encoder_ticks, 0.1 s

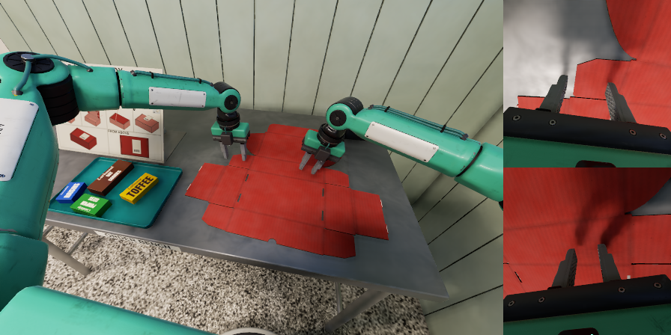R joints 84 28 -86 87 91 -78 61, 646 -60 28, 1 25 -97, -5 -97 -25, 31. L joints 105 33 -117 86 108 -69 43, 659 186 24, -1 -9 -100, -5 -99 9, 55. Torso joints 485. Base. Head 12 44. Camera 136 17 499, 70 15 -70, 21 -98 0
3003,2365,1072,3039,3086,1160,2742,31,3238,2426,715,3029,3278,1265,2542,55,485,0,0,2048,2184,2548

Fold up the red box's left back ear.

2989,2360,1068,3029,3075,1171,2737,31,3222,2424,713,3027,3264,1282,2544,55,485,0,0,2048,2184,2548
